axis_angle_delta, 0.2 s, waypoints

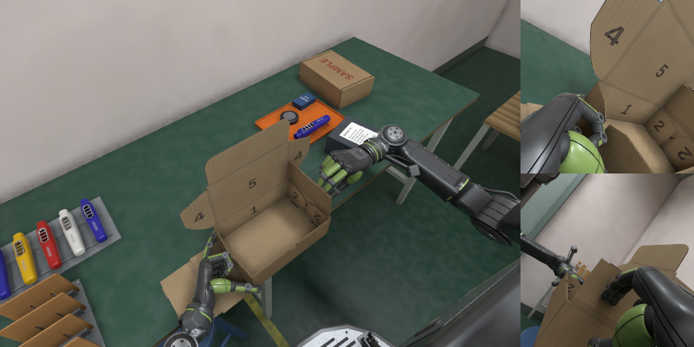R 417 -103 847, -4 75 -66, -2 66 75, 50, tips 15 15 125, 23 79 125, 7 80 125, -10 40 66, -21 39 59. L 400 151 786, 8 -96 -26, -99 -6 -9, 96, tips 14 29 115, 20 -35 72, -3 -146 110, -10 -40 66, -21 -38 57. Base. Camera 117 237 1445, 56 -30 -77, -50 -87 -3

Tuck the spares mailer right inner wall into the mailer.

right position: 0.1 2.4 -0.1; rotation: 0.03 -0.04 1.00 1.4; gripper: 5.1; thumb: 0.0 0.0 0.0; index: 0.0 0.1 0.1; middle: 0.0 0.0 0.0; ring: 0.0 0.0 0.0; little: 0.0 0.0 0.0
left position: -0.1 -0.3 -0.7; rotation: -0.82 0.50 -0.27 2.0; thumb: 0.0 0.0 0.0; index: 0.0 -0.1 -0.1; middle: -0.1 0.3 0.3; ring: 0.0 -0.1 0.0; little: -0.1 0.0 0.1
base: 0.0 0.0 0.0
